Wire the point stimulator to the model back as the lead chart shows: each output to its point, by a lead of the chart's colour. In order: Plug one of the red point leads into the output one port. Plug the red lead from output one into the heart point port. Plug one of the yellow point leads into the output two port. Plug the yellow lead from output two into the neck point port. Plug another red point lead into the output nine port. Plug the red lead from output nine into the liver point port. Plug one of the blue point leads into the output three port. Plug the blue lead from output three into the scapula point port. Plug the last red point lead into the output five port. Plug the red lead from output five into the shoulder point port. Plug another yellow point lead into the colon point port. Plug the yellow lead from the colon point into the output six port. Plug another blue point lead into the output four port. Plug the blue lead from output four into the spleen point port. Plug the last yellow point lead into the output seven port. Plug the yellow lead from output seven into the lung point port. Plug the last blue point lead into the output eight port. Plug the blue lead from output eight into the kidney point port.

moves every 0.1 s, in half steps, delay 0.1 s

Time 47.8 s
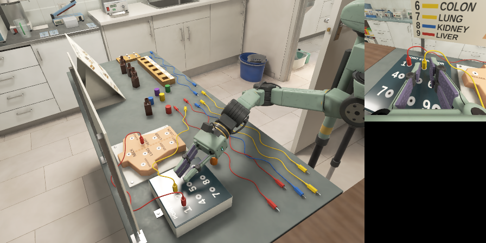C537 R494631364433534435430498571020e581640474

R517442586521486480500
R503444585524482478500
R498450585526482477500e505432509
R495464584527482479500
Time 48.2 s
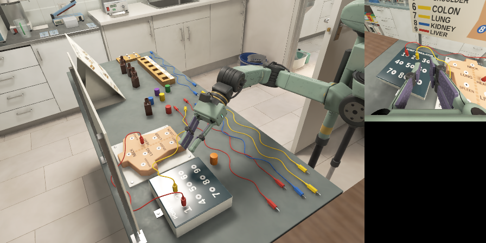C537 R498620382445552435423498564020e588622484

R495476584527480479500
R495492587527480479500
R495504587528480480500
R494514585529482482500
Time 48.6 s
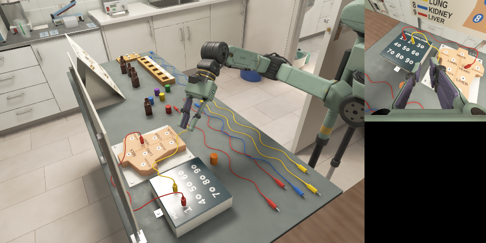C537 R497616400462571440415499553020e587612483

R494518582530482484500
R495520584530480484500
R496522586531480486500
R496524589531480486500
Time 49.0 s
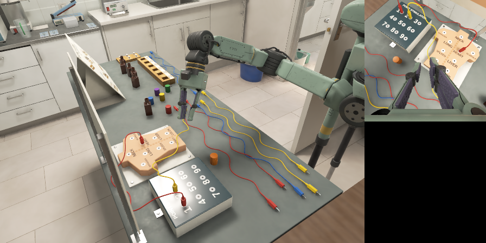C537 R496620417478585452409499541020e585606480

R496524589532480487500
R495524591533480489500
R495526596534480491500
R496528598532480492500
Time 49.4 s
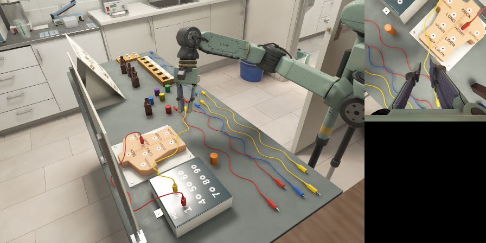C537 R495625435491595469404500527020e582600477

R496528602532480492500
R496528602529482496500
R495526600528482496500
R497522595523484497500
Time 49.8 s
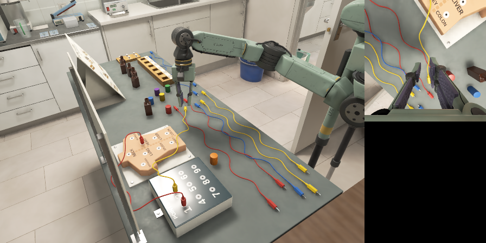C537 R495630456498599489401500514020e581597474

R498512572520488499500
R498508542
R499506519
R499506503
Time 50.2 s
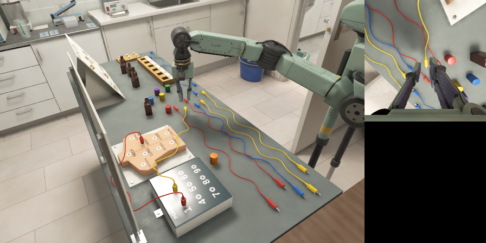C537 R494633469500600499400500507020e581596474

R500504500
R500502500
hold
hold
R500524500500494500500
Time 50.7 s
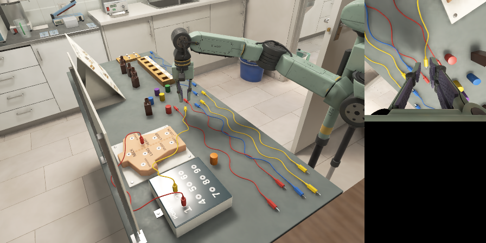C537 R494634469500600500400500507020e581596475

R501548502500488500500
R502562504500488500500
R500556504500492500500
R501544502500494500500
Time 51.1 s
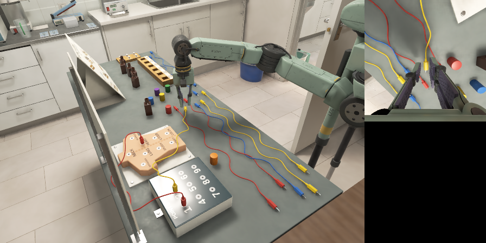C537 R494642470500600500400500501020e582600477

R500532500
R507518501500500500500
R513508500
R509500500
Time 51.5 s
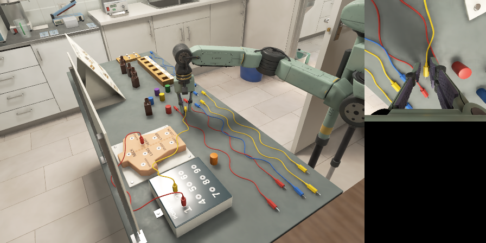C537 R495649470500600500400500498020e583604479

R500500500
R496504500
R497506499
R500506500
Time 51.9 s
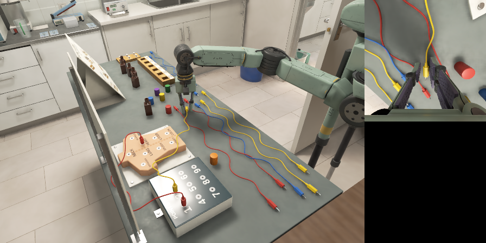C537 R496649470500600500400500498020e584604479

R500504500
hold
R500502500
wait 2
R500502500500500500490
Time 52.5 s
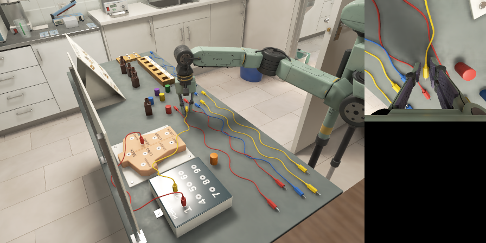C537 R496650470500600500400500498020e584604479

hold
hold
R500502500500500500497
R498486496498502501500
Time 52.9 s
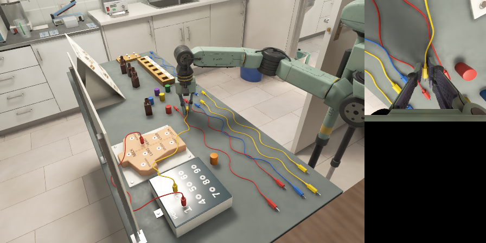C537 R496650470500600500400500498013e584604479

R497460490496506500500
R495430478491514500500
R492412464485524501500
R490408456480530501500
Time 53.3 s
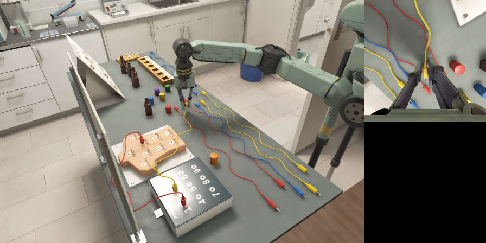C537 R495641467499600496400500505014e583601478

R490412451479532502500
R490424448480532504497
R492436443478532505500
R491448437479532507500
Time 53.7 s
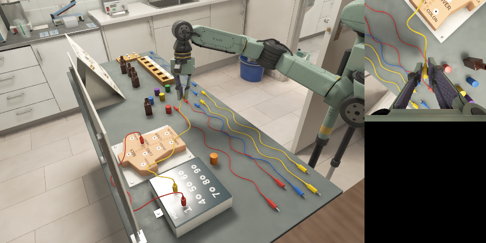C537 R493623457494598482404500528013e581595474

R492460434480532509500
R492472434481532510500
R493480433481532510500
R494486435481532510500
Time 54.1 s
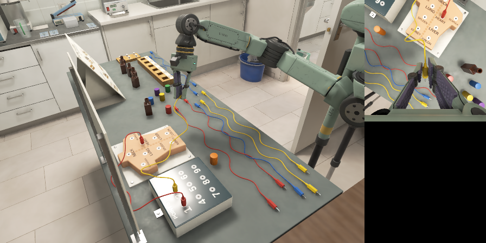C537 R491616443482594471413499549013e583594475

R495492437482532512500
R496494438483532514500
R497494436483532516500
R494494438483530516500
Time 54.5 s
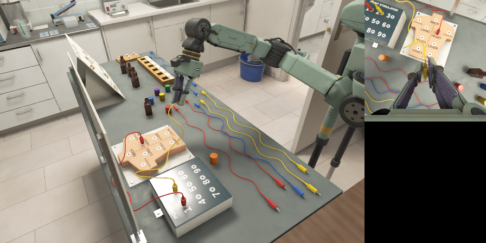C537 R490614429467588465427499568013e587596480

R492494439484530517500
R485496442486532517500
R478496442487532518500
R466496446490532519500
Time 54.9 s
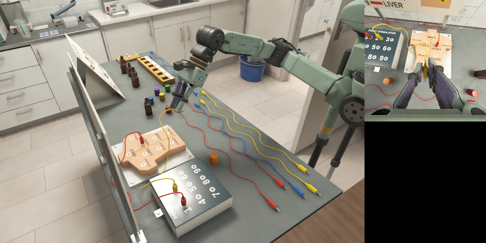C537 R488613417449579467444499583013e590597482

R458496452490532519500
R450496461491532521500
R442496468491532521500
R437496475494532522500
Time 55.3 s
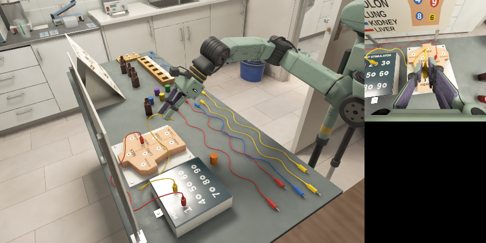C537 R479612407432569475465499594013e588593479

R433496481495534521500
R431498485498534522500
R429498486498534522500
R426500485499532523500
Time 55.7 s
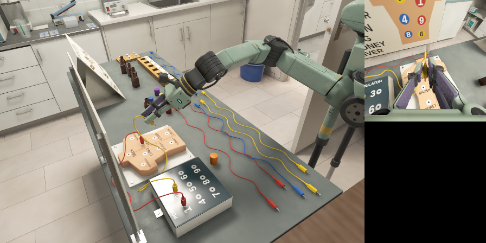C537 R465611403419558491488498599013e580590471

R427506483501532522500
R426522481503534523500
R431540481503534523500
R444562485504532520500
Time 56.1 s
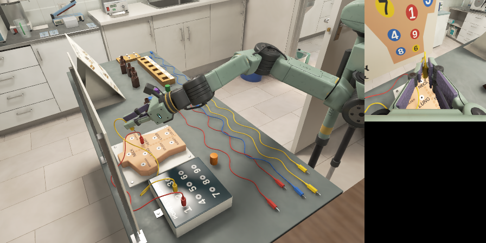C537 R450614399411544510510498599013e569592459

R464578492505528518500
R485576497505520513500
R497560499
R502538499
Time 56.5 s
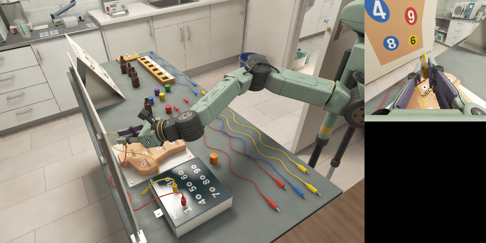C537 R443628397410534526527498596013e561602448

R501518502
R499510503
R496506502
R496506502
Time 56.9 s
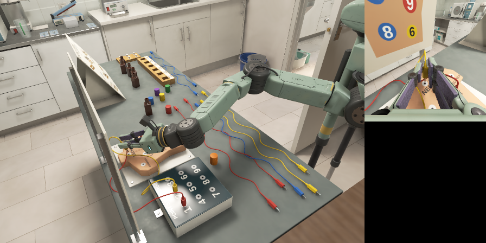C537 R443632397410534526527498596013e560605447

hold
hold
hold
R508480498
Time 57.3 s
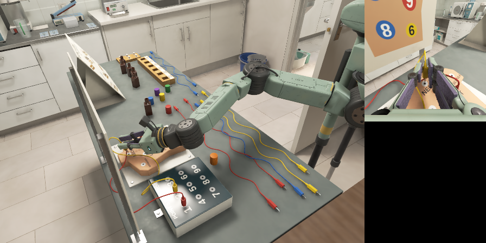C537 R443633397410534527527497596013e560605447

R516462496
R527460492
R534478491
R531506490
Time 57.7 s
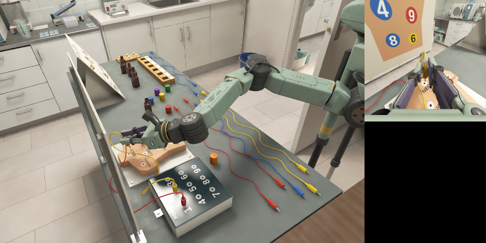C537 R447627396410534526527498596013e561602448

R521528493
R498536501
R474526507
R465510510
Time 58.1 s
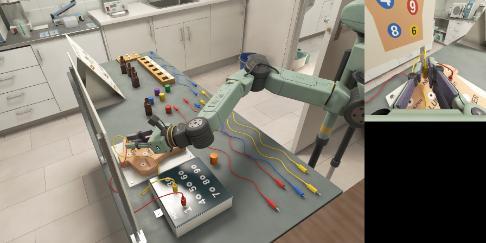C537 R449631395410534527527497596013e561604450

R466498509
R478496505
R490500503
R498504501
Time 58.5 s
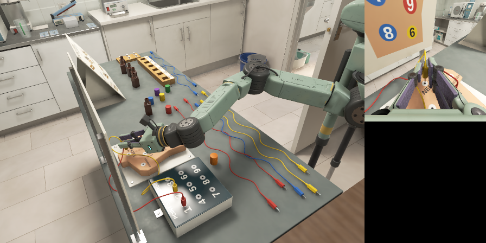C537 R444632397410534527527497596013e560605447

R498504501
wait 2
R500500500
hold
R500502500
R500508500
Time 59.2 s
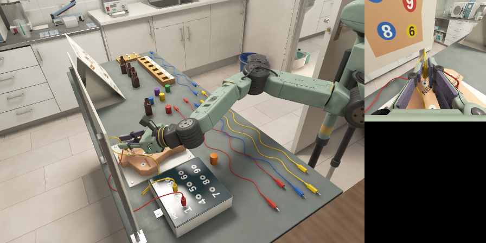C537 R443632397410534527527497596013e560606447

R500516500
R500518500
R498516501e500504500
R502510499e499500498
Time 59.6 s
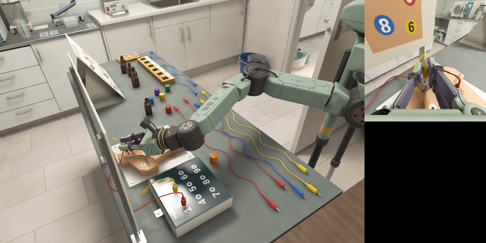C537 R443635397410534527527497596013e560607447

R506504499e500496500
R512504496
R513504495
R512504496
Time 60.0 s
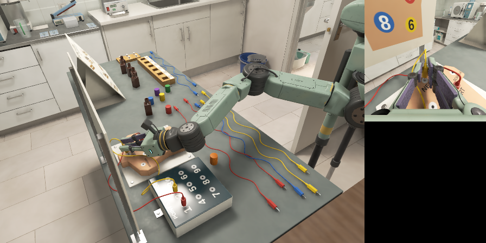C537 R444635397410533527527498596013e560607448

R510506497
hold
R502506499
R500506500
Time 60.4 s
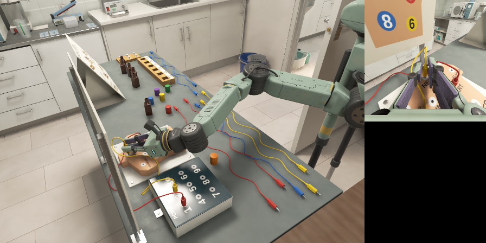C537 R446636396409533527527498596013e560607448

hold
hold
R500508500499500498493
R500512500
R500518500498500496500
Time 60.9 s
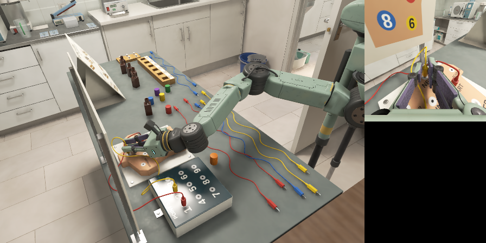C537 R446636397409533526527498596013e560607448

R500524500
R500526500500500496500
R500528500
R497526499498500492500
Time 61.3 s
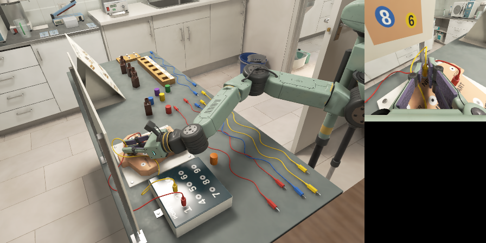C537 R446637397409533526527498596012e560608448

R497518499497500490500
R499512498499500494500
R500506500500500500500
R500504500501500502500
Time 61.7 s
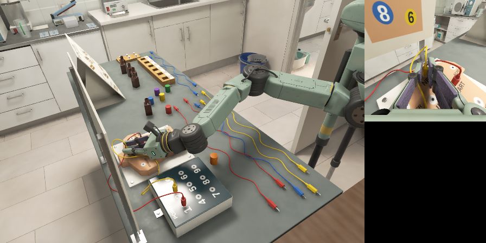C537 R446638397410535526527498596012e560608448

hold
hold
R500504500500500500510
R500504500500500500508
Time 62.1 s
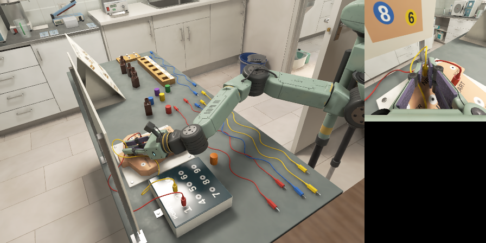C537 R446638396410534526527498596012e560608448

hold
hold
R504498498
R521490493
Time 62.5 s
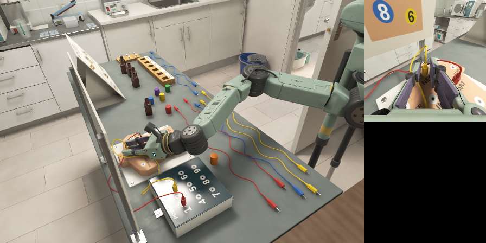C537 R446639396410534526527498596021e560608449

R545480487
R572466482498502496500
R587456480497506490500e515458515
R593448482494512480500e514446504
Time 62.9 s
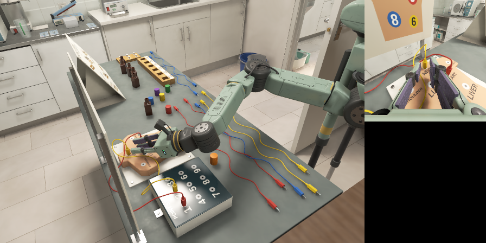C537 R457634394411536526528498596021e562605451

R592442485490516473500
R587440489488520470500
R584442491487520468500
R584452487486520466500
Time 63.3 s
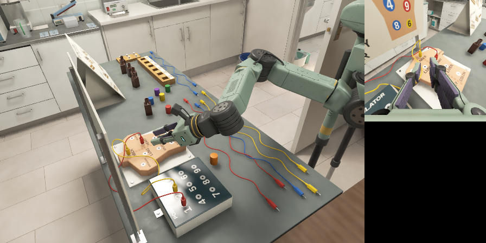C537 R475622391422553533538499593021e564595452

R585462486485522467500
R588478482483522468500
R587492480484522470500e499476482
R584506480482522471500e509462486
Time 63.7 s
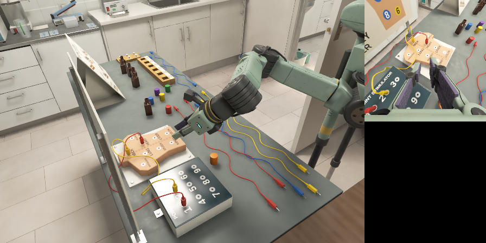C537 R493616388440572535550500587021e564590448

R585514477483522473500e513458491
R588522478480522472500e506480494
R585524477479522473500e506486499
R587526476477524474500e509486504
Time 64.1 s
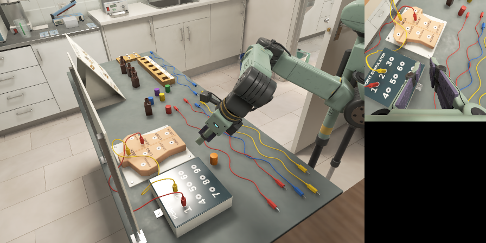C537 R511619383460586532562500578021e566583446

R591524476477524474500
R595526474475524475500
R597528473476524477500e506508520
R601530473477524478500e516494525
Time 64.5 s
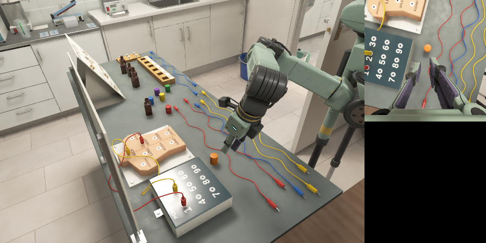C537 R529624378479595522574501567021e567583449

R603528472475524479500e515500528
R605530471476522481500
R601530473477520483500
R591522476482518487500
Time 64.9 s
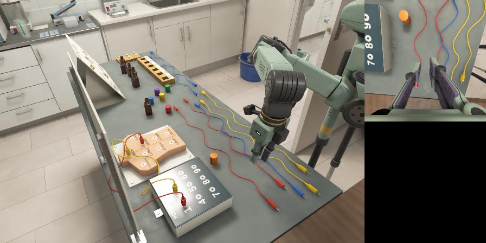C537 R550630372493599509584501555021e570584454

R578514481484514488500
R548508488489508492500
R518506495495504496500
R503504496
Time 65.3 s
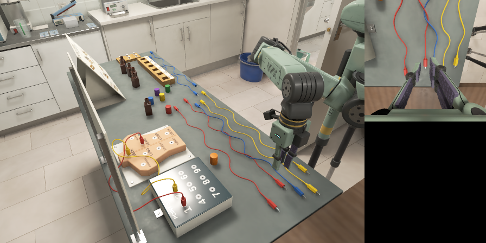C537 R563633369499600500588501547021e571586458

R503504496
R502504499
hold
hold
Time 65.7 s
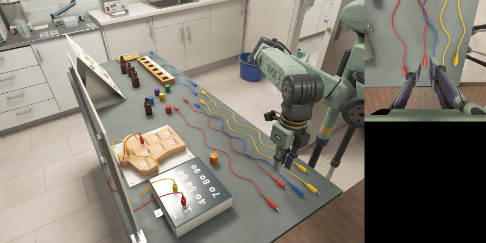C537 R564634368500600500588500547021e571586458

hold
R499524498
R498550496500498500500
R499564498e488536502
R497562499500498500500e488536504
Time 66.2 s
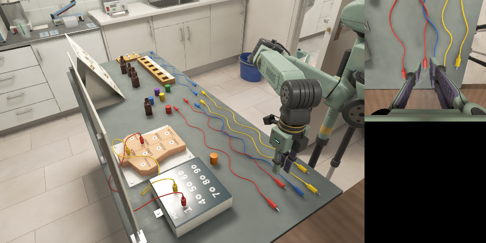C537 R563639368500600500588500547021e570588458

R500548500
R500532500
R500518500
R500510500
